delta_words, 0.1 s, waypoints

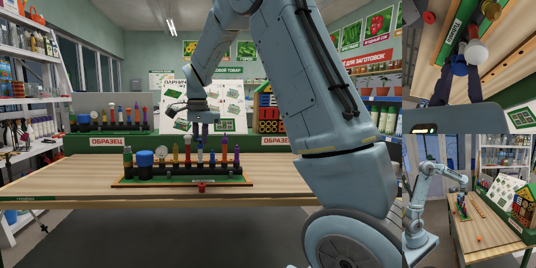R -12 136 665, 0 100 0, -72 0 69, 26. Base. Camera 288, 0 18 98, 100 0 0

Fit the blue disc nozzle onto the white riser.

R right 0 tipaway 0 open 10 B500500500
